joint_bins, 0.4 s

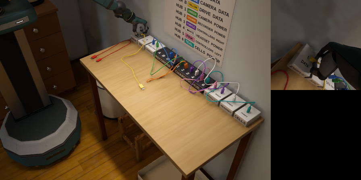R joints -70 81 48 10 -20, 322 717 41, 22 1 -98, 8 100 3, 2, tips 17 34 106, 19 58 108, 7 45 63. Torso joints 699. Base. Camera 1479 -56 897, -63 38 -68, 56 83 -5

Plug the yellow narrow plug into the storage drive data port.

127 126 131 127 129 1 128 128 128 128 128 128 128 128 128 128 128 128 128
